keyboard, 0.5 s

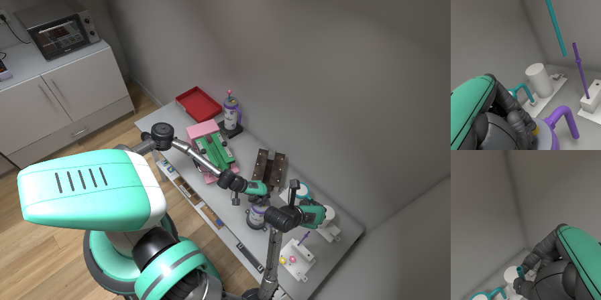R 296 809 368, 22 71 67, 95 0 -31, 0, tips 15 37 124, 16 56 126, 6 44 71, -10 41 62, -21 39 57. L 170 1029 460, 31 93 -20, -95 27 -17, 0, tips 21 -44 80, 17 -47 124, 6 -43 74, -10 -40 66, -22 -39 60. Base. Camera 1265, 1 81 59, 100 -1 0

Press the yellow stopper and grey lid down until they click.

R> a21 r3 w18 q4 L> a2 r40 w5 e1
